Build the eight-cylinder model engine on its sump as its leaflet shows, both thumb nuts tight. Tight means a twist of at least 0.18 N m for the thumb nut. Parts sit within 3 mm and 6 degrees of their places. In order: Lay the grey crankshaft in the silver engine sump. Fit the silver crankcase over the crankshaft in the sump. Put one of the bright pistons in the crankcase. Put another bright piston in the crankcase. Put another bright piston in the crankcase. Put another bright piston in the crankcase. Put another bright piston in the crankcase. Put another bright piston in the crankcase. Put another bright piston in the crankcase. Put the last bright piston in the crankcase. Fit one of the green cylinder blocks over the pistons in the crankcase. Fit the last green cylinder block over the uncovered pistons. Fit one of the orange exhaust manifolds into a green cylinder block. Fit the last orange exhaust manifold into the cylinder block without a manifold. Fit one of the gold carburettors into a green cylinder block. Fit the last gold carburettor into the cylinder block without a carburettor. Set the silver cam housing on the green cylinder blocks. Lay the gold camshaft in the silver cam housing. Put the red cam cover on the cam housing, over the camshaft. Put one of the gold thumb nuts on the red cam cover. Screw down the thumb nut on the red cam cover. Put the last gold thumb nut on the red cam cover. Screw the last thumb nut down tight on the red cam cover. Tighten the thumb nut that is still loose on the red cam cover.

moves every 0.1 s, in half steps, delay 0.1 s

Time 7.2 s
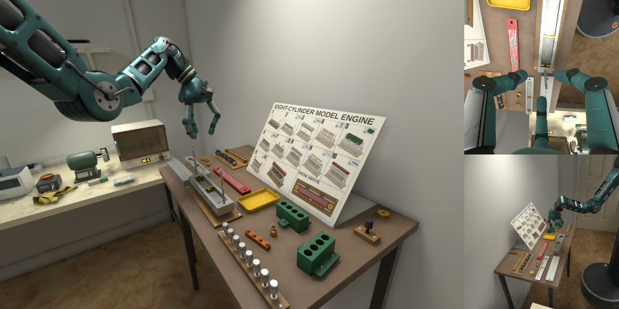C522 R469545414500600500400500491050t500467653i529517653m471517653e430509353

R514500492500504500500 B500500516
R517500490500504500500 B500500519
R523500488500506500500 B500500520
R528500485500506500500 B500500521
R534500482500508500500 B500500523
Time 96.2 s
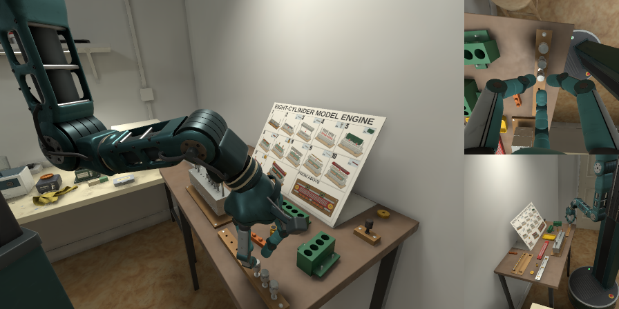C522 R503582326500600500400500492020t500481652i516509652m484509653e423528345

R500500500500500500500
R500502500t500497500i503502500m498501499
R501512502
R501524502t500498500m498501500
R501530502
R500528500
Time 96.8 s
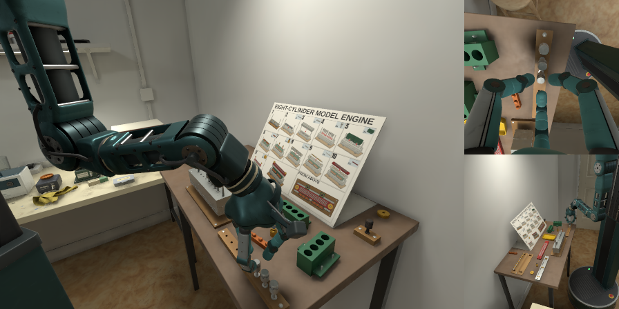C522 R503584326500600500400500492025t500479652i518511652m482510652e423528345

R500516500
hold
hold
Rt500503500i499499500m502499500
Rt500505500i497498500m504497500
hold
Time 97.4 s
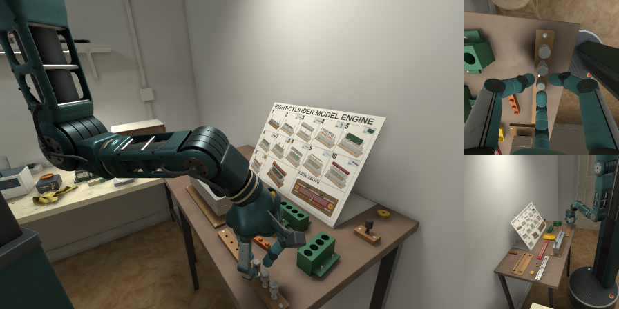C522 R503588326500600500400500492024t500480652i518511652m483510653e423528345

Rt500505500i497498500m505497500
Rt500505500i497498500m505497500
Rt500505500i497498500m505497500
Rt500505500i496498500m505497500
Rt500502499i497499499m504498498
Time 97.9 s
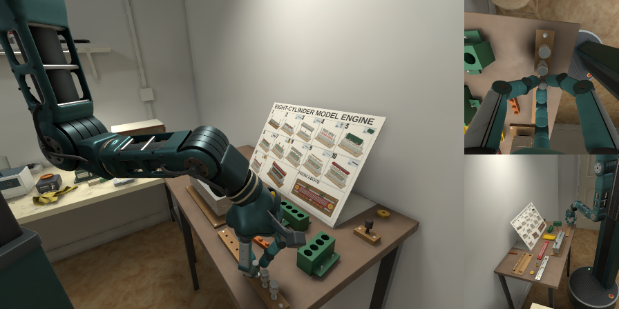C522 R503588326500600500400500492012t500487653i515508653m488507654e423528345

R500502500t500505497i493496496m508496495
Rt500508495i489494493m512493492
hold
hold
Ri490494495m510494494
hold
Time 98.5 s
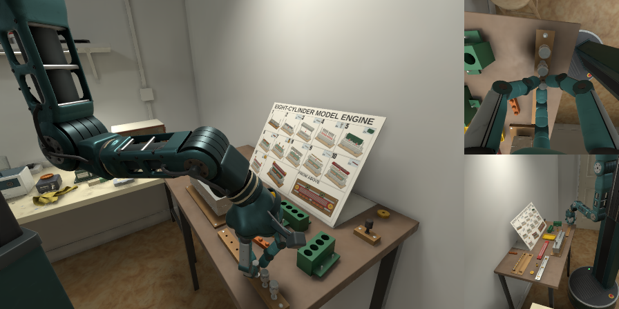C522 R503588326500600500400500492010t500488652i514508652m489506652e423528345

hold
R500480500
R499458503
R493442516500494500500
R488440533500488500500
R492438555500478500500
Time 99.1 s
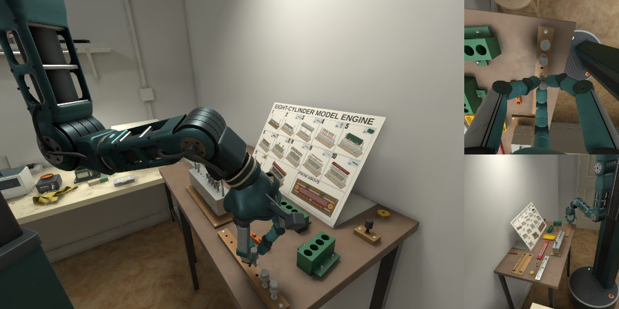C522 R502580328500600500401500490010t500488652i514508652m489506652e422528346

R500438575501470502500
R504440595501464502500
R502440611500460500500
R493444621500460500500
R482450626503460501500
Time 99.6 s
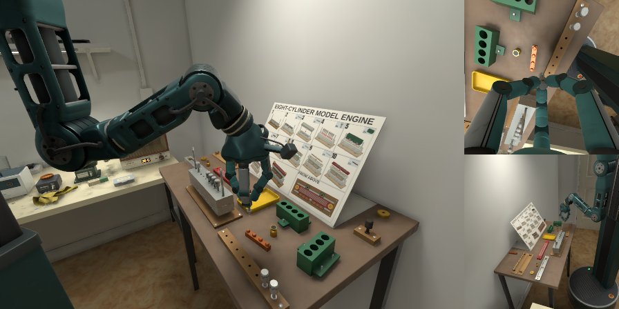C522 R502564351501600499408500462010t500488652i514508652m489506652e422528345

R470456629503460501500
R459460627503460501500
R447468625503460501500
R439472620501460502500
R428480614501458502500
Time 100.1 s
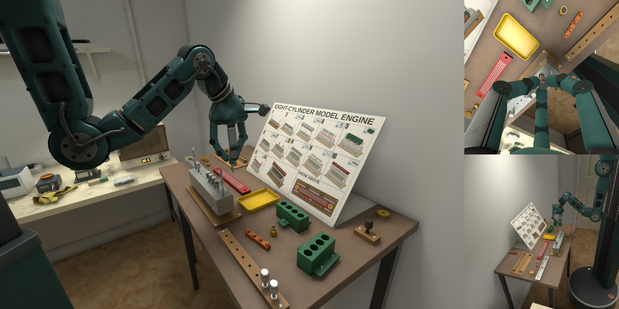C522 R492554383501600499427500432010t500488652i514508652m489506652e426528346

R418488607503456501500
R411506595503456501500
R415522582503458501500
R429550559502466504500
R449568540502476504500
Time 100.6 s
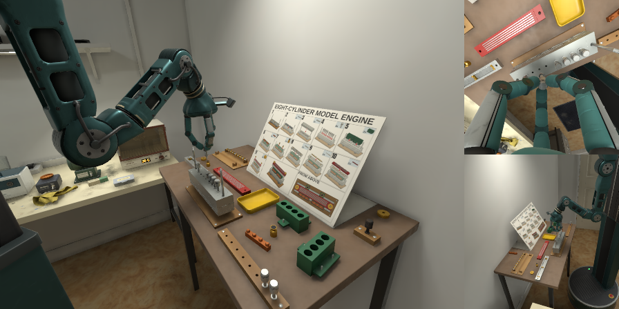C522 R471554407501600499456500410010t500488652i514508652m489506652e426528347

R470570521503486501500
R486556508
R496532502
hold
R500502500
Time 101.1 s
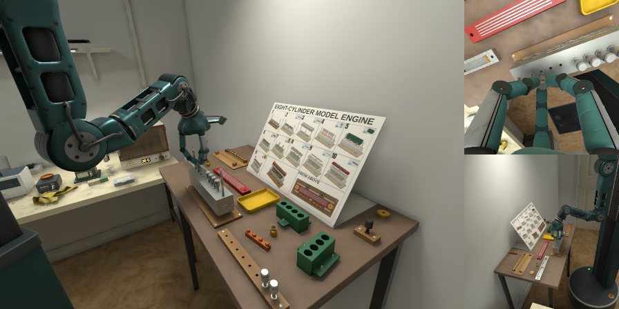C522 R466567411500600500464500407010t500488652i514508652m489506652e423528343

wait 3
R501500502
Rm511495494
Rm511495494
Rm511495494
Rm511495494
Rm511495494
R501502502496500500500m511495494
R498506505490500497500m511495494
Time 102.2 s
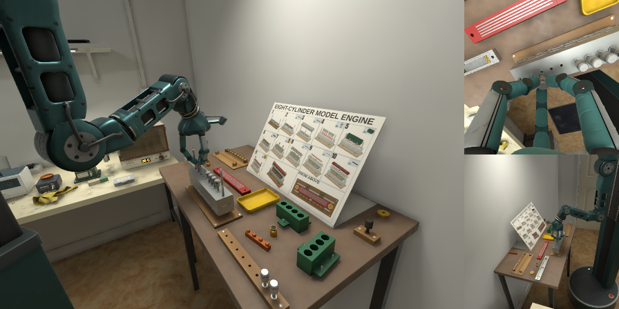C522 R466568411500600500464500407010t500488652i514508652m489506652e423528343

R496510506488500496500m511495494
R499510503m511495494
R500508500m511496494
R500508500i490493495m511496494
R499510498m511496494
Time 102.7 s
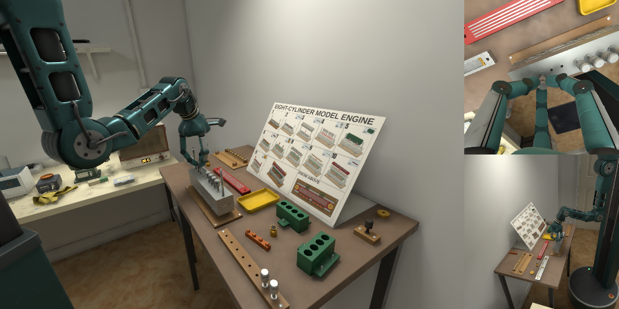C522 R465570412502600494464495407010t500488652i514508652m489506652e424528345

R500510500m511496494
R500508500i490493494m511496494
Ri490493494m511496494
Ri490493494m511496494
Rm511496494
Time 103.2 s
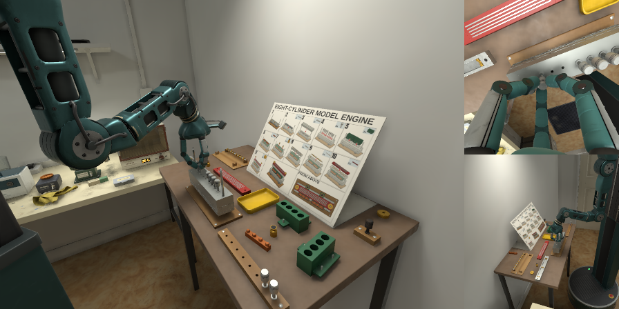C522 R465572412502600494464495407010t500488652i514508652m489506652e424528344

Rt500504498i493495497m508498497
Rt500502499i497498498m504499498
Rt500501500i499500500m501500500
Rt500499500i501500500m499500500
Rt500499500i501501500m499501500
Rt500498499i502501499m498501499
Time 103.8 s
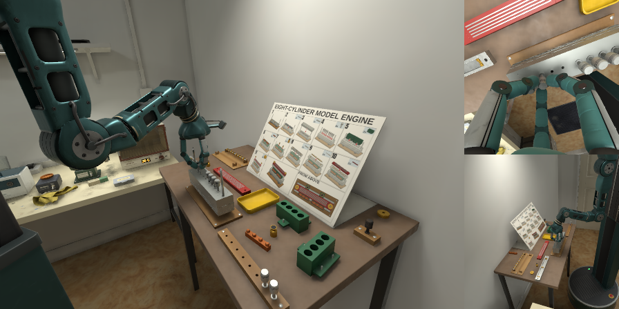C522 R465572412502600494464495407013t500486653i515509652m488507653e424528344

Rt500497499i502501499m498501499
Rt500498500i502501500
Rt500497500m497502500
Rt500498501i499500501
hold
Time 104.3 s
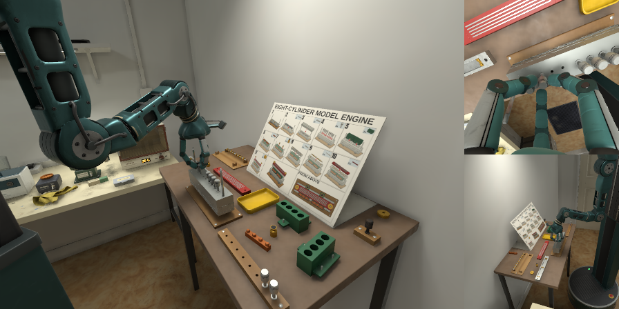C522 R465572412502600494464495407019t500483652i517510652m486508652e424528344

hold
hold
R500482500
R502462499
R509436494500504500500
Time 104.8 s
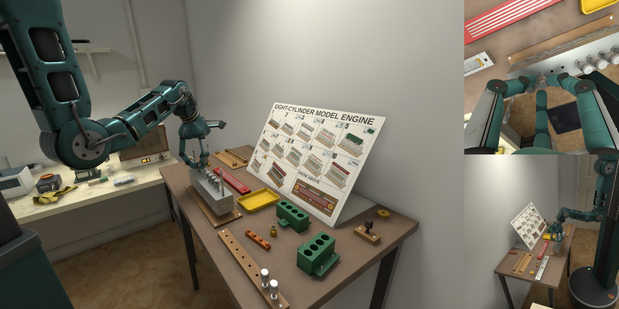C522 R465571412502600494464495407021t500482653i516509652m484509652e424528344

R519422488500508500500
R537426474500518500500
R556440458500526500500
R574462437501534502500
R583480423501540502500
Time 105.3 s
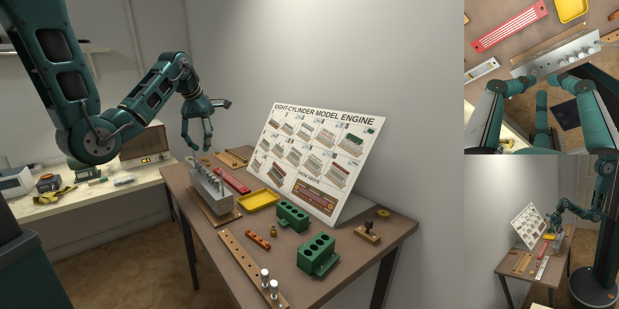C522 R472554407501600495454496411021t500482653i516509652m484509652e428528349

R583500408500540500500
R578510399499540498500
R568518392499538498500
R561524389501538497500
R550530385501536497500
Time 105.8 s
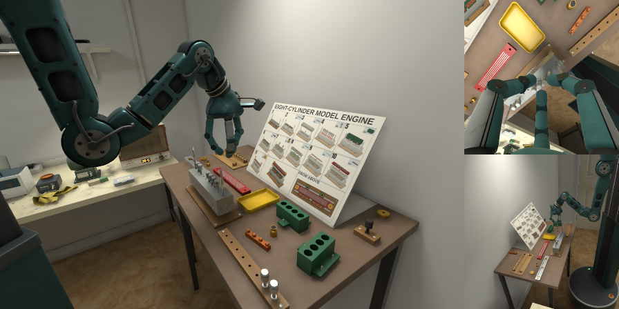C522 R492553383499600496426497433021t500482653i516509652m484509652e429528347

R540532382499536498500
R529536380499538498500
R520542380499538498500
R510548381499538498500
R503552386499540498500
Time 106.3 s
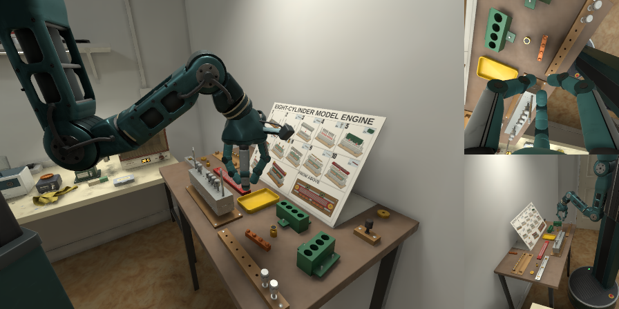C522 R502561353499600499408498460021t500482653i516509652m484509652e426528345

R497554398499538498500
R498554410499534498500
R510554423499530498500
R521554431499528498500
R523548450499520498500
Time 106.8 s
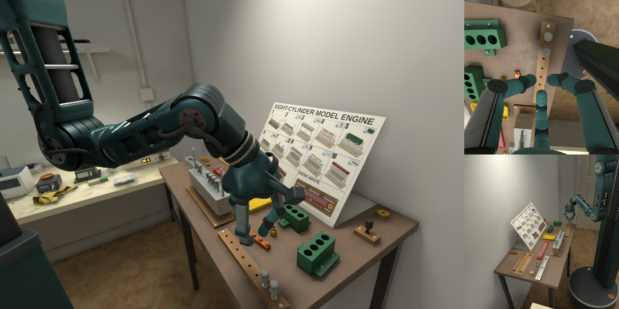C522 R503574328499600500400499491021t500482653i516509652m484509652e424528345

R515538468497512499500
R507522486
hold
R498502501500500500500
R498500501
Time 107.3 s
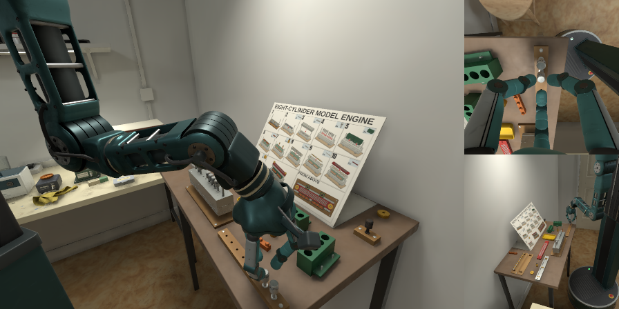C522 R507582320500600500400500501021t500482653i516509652m484509652e427528344

hold
R501502502t500497500i502501500m498501500
R501512502
R501524502
R501530502
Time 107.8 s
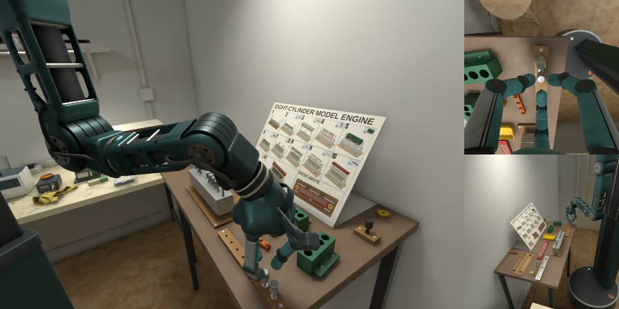C522 R506583321500600500400500501024t500480653i517510652m483510652e427528344

R500528500
R500518500
hold
hold
hold
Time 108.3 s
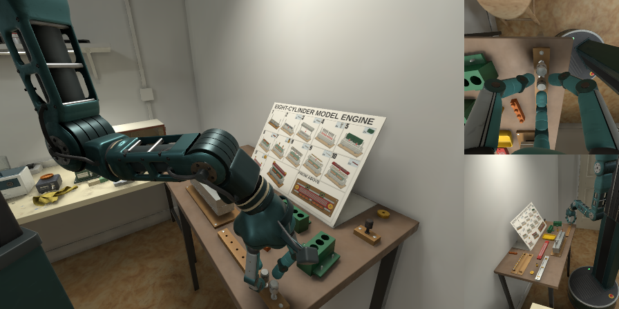C522 R507588321500600500400500501025t500479653i518510652m482510652e427528344

Rt500506500i496498500m504498500
hold
Rt500506500i496497500m504498500
Rt500506500i495497500m504498500
Rt500506500m504498500
Rt500504500i495497500m504498500
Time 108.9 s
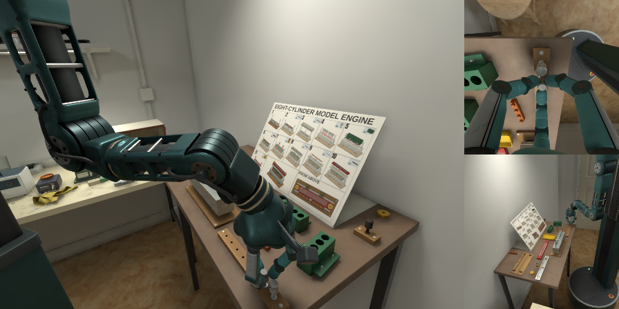C522 R507588321500600500400500501013t500486653i513508653m486508653e427528344

R498500501t500503498i496498498m504498498
Rt500506496i491495495m508495495
Rt500509495i488493492m511494493
hold
hold
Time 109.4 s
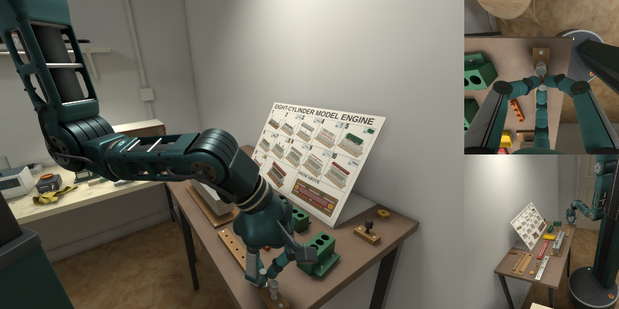C522 R506588321500600500400500501010t500488652i512507653m487507652e427528344

hold
R500482500i489494494
R500460500
R497434508500496500500
R489418522500492500500
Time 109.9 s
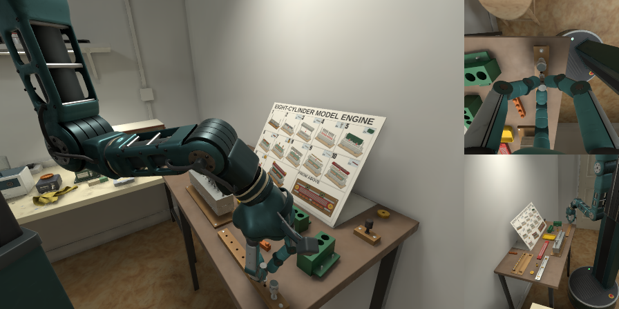C522 R506583321500600500400500501010t500488652i512507652m488507652e427528344

R480408547500482500500
R471410568500472500500
R472424579501468502500
R478438583501466502500
R488446593501462502500
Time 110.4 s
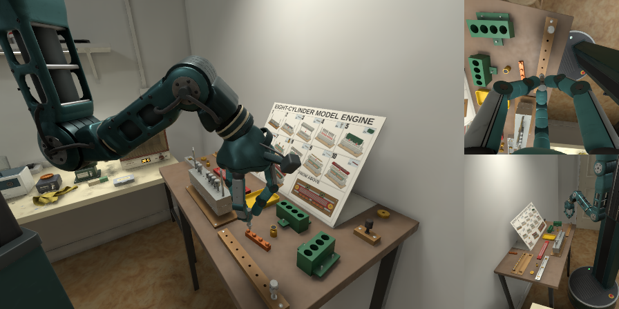C522 R501562335501600499402500481010t500488652i512507652m488507652e423528345

R495450606503458501500
R492458613503458501500
R484464619503458501500
R474472621501458502500
R465476620501458502500
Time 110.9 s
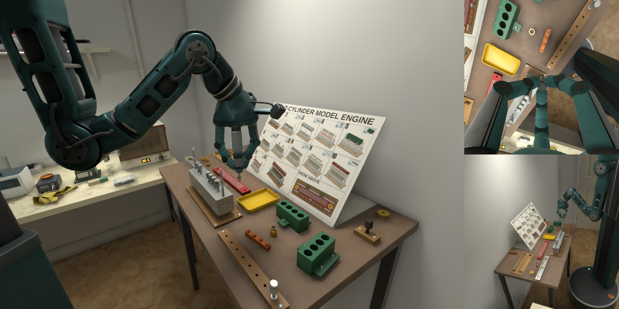C522 R498550363500600499415500447010t500488652i512507652m488507652e426528345

R452484617503458501500
R444492611503458501500
R433502607503458501500
R427512601503458501500
R424530589503458501500
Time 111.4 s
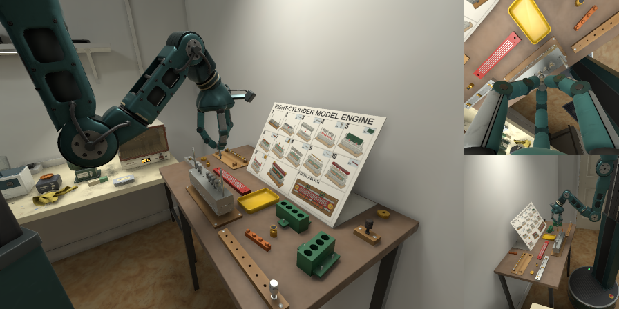C522 R484548391500600499440500420010t500488652i512507652m488507652e428528347

R427548575503460501500
R440568555503468501500
R458578534503478501500
R479570517501488502500
R490552506
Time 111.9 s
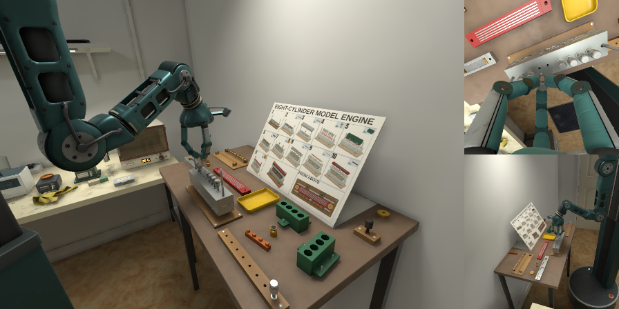C522 R469562406500600500464500407010t500488652i512507652m488507652e423528343

R497530503
R498512501502500499500
R500502500
hold
hold
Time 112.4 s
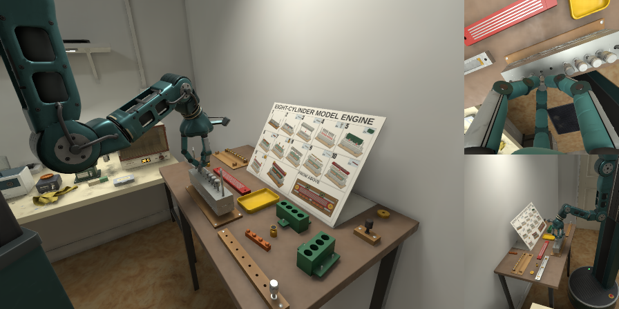C522 R468568406500600500465500406010t500488652i512507652m488507652e421528341

R501504502496500502500
R502508506494500502500
R502510506494500502500
R503510501
R502510499
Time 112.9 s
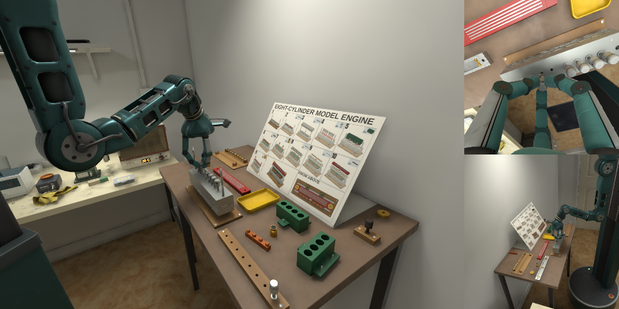C522 R469569407499600497465497407010t500488652i512507652m488507652e423528343

R499510498
R500510500
R500510500
hold
hold
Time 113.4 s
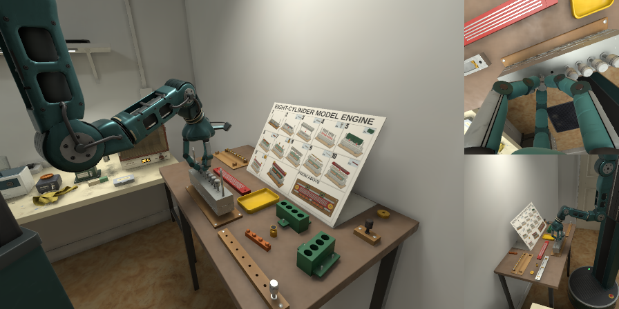C522 R469572407499600497465496407010t500488652i512507652m488507652e422528342

hold
Rt500507497i490495495m509496496
Rt500503499i496498498m504498498
Rt500499500i501500500m499500500
Rt500499500
Rt500498500i501501500m499501500
Rt500498500i502501500m498501500
Rt500496500i503502500m497502500
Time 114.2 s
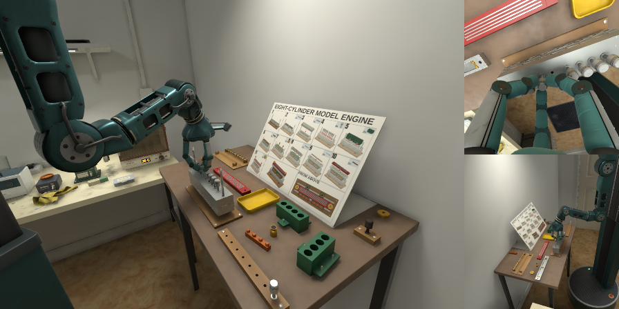C522 R469572407499600497465497407015t500486653i514508653m486508652e422528342

hold
Rt500497500i501501500m499500500
hold
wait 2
R500484500
R502464499
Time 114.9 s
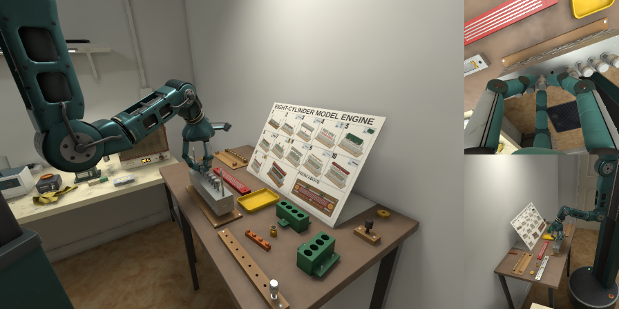C522 R469572407499600497465497407021t500481653i516509653m484509652e422528342

R511442491500506500500
R525432481500512500500
R546434460500522500500
R565448441500532500500
R576466422500538500500
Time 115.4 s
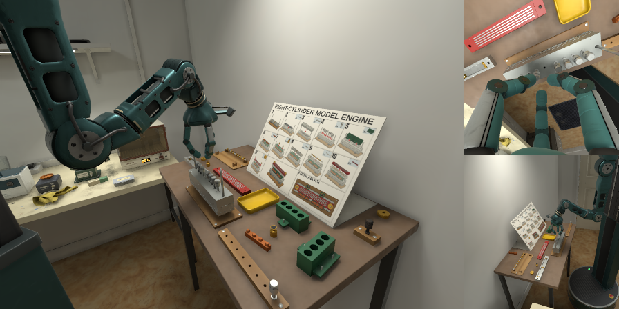C522 R474558403499600498457497410021t500481653i516509653m484509652e425528345

R577478408500540500500
R571490398500538500500
R564498392499538498500
R553506387499538498500
R545510382497538499500
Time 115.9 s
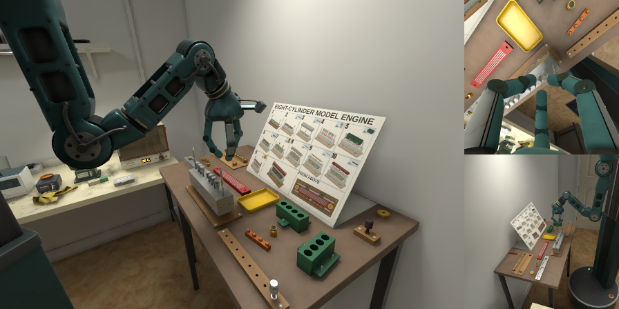C522 R492553379498600500429498429021t500481653i516509653m484509652e428528346

R535516380497540499500
R526520379497540499500
R514528380499540498500
R506532383499540498500
R507536396497538499500
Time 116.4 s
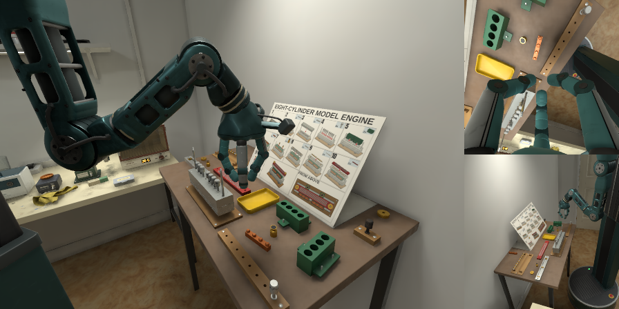C522 R500557349499600501409499458021t500481653i516509653m484509652e426528345

R514540408497536499500
R527550411497534499500
R537560410497534499500
R537568420497530499500
R528574437497524499500
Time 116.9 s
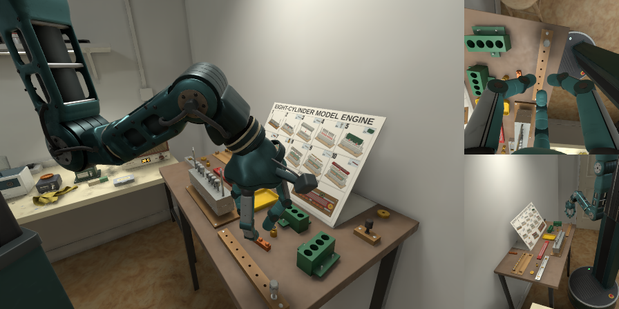C522 R505568324499600501401499489021t500481653i516509653m484509652e429528343

R515566462497516499500
R507550484
R503528497499502498500
hold
R500500500499500498500
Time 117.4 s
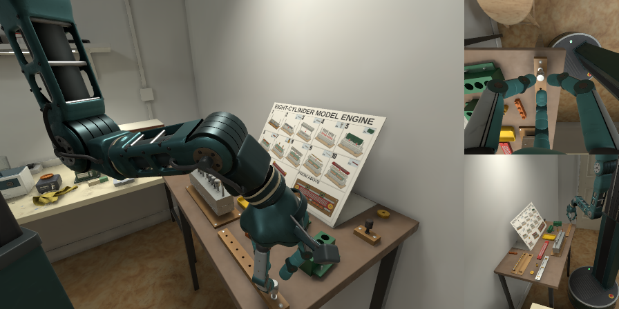C522 R509582315499600500400499501021t500481653i516509653m484509652e432528342

hold
hold
R501514502t500498499i502501499m498501500
R501526502
R501532502t500498500i502501500m498501500
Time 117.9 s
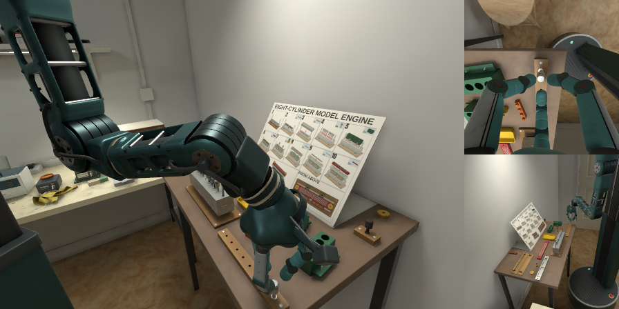C522 R509583315500600500400500501021t500481653i517510653m484509652e431528342

R500526500
R500516500
R500506500
hold
hold
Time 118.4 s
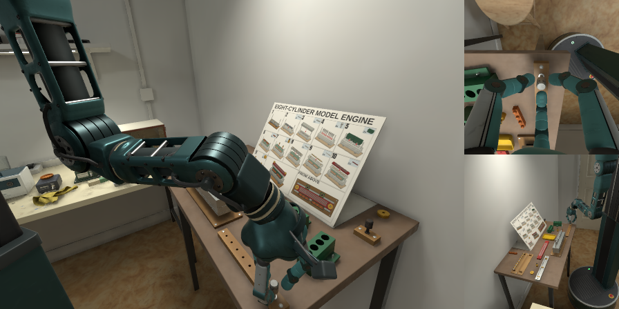C522 R510588315500600500400500501026t500479653i518511653m482510652e431528342

Rt500506500i495497500m504498500
hold
Rt500506500i495497500m504498500
Rt500506500i495497500m504497500
Rt500506500i495497500m504498500
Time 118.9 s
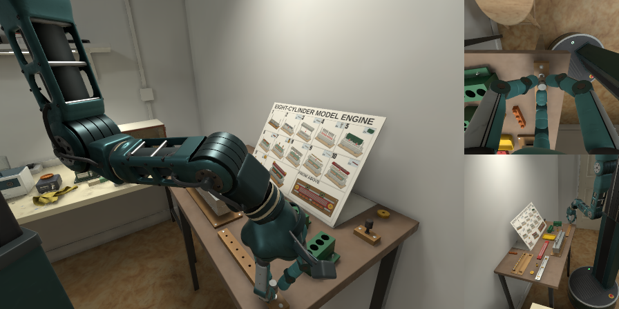C522 R510588315500600500400500501015t500485653i514508653m485508652e431528342

Rt500501500i499499500m502499500
Rt500503498i495497497m505497498
Rt500507496i491495494m509495495
Rt500510495i488493493m512493493
Rt500509495
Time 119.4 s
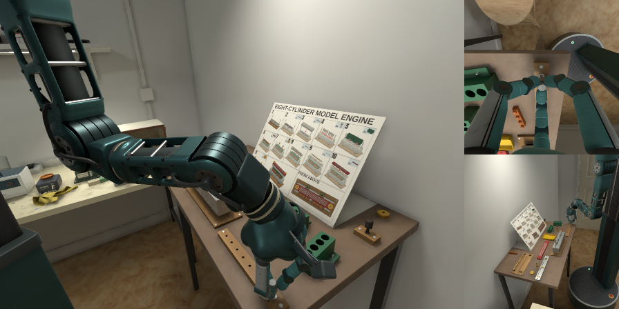C522 R510588315500600500400500501011t500487653i512507653m487507653e431528342

Rm511494494
hold
hold
R500480500
R499458503
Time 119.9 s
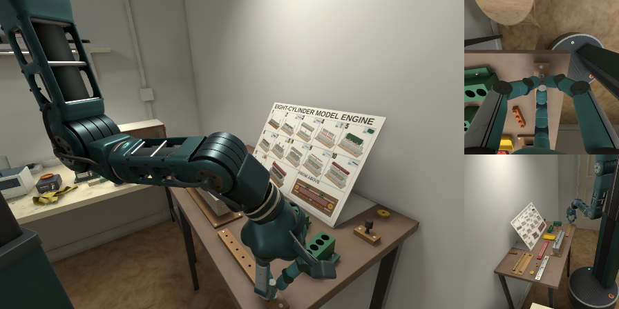C522 R509588315500600500400500501010t500488652i512507652m487507652e431528342

R495434513500494500500
R487420531500484500500
R474414558500472500500
R463414580501462502500
R458420593501454502500
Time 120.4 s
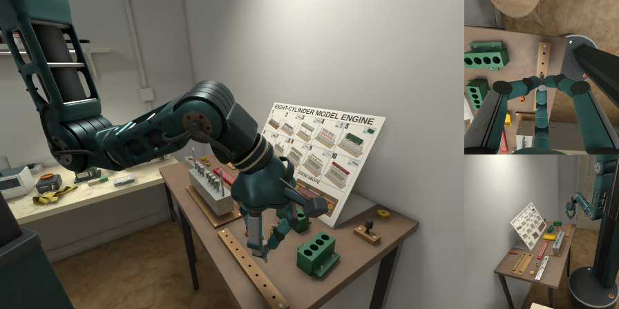C522 R506570323501600500401501487010t500488652i512507652m487507652e429528343

R459430595501452502500
R468442591501454502500
R480450588501458502500
R487452596503456501500
R488452609503450501500
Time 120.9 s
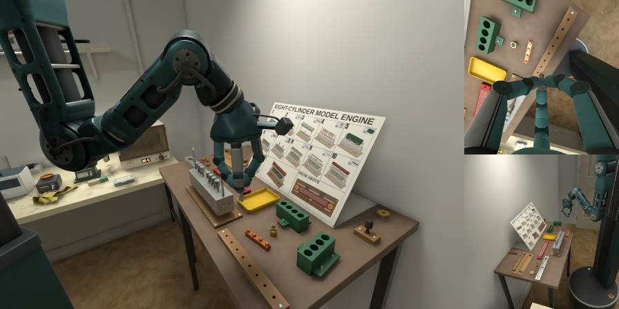C522 R498553347501600499413500450010t500488652i512507652m487507652e425528345

R481458618501448502500
R473464619501448502500
R460474620503448501500
R449482618503448501500
R438496612503448501500
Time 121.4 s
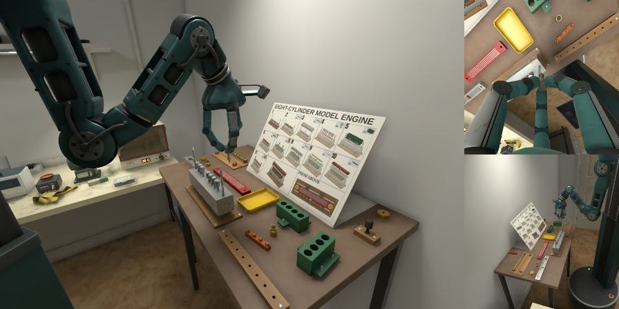C522 R491544376501600499444500417010t500488652i512507652m487507652e431528347

R433512605503448501500
R431538591503450501500
R435560574501456502500
R449582551501466502500
R467594531503478501500
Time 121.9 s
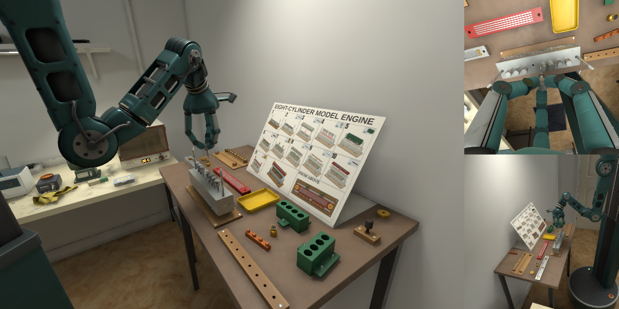C522 R474552399501600499483499402010t500488652i512507652m487507652e427528347

R482584514503488501500
R491564506
R499534503
R501514502
hold
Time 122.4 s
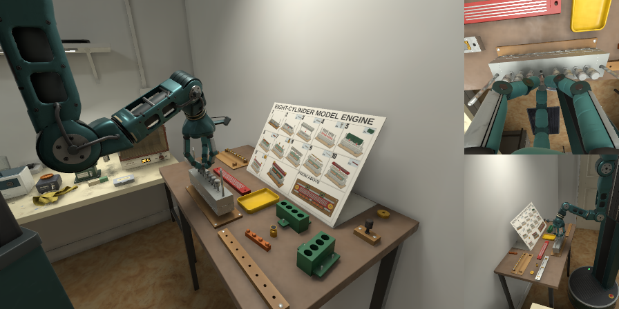C522 R471567402500600499490499400010t500488652i512507652m487507652e422528342

Rt500507496m511494493
hold
R500502500497500503500
R501504502493500505500
R502506504491500506500
